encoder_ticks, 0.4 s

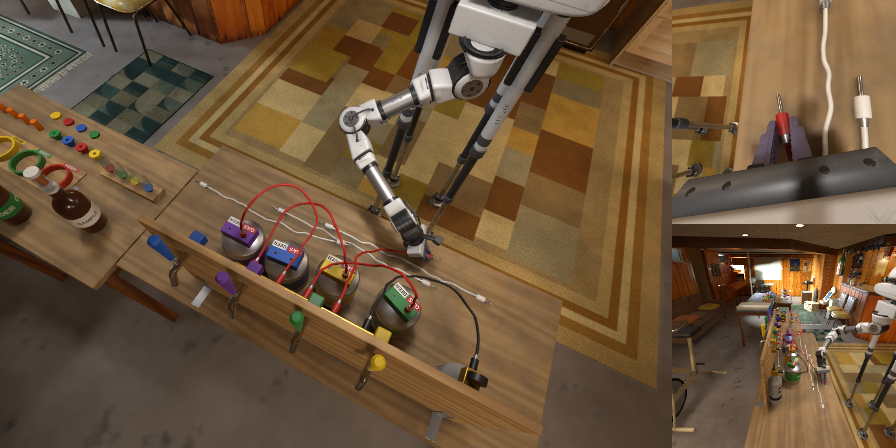R joints 62 65 -113 110 -93 57 -57, 610 137 16, -13 56 -82, 98 22 0, 16. Torso joints 665. Base. Camera 1186 5 1085, -44 -17 -88, -45 89 5
2748,2787,768,3305,995,2700,1400,16,665,0,0,2048

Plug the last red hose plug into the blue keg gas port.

2771,2865,832,3393,1013,2729,1415,0,665,0,0,2048
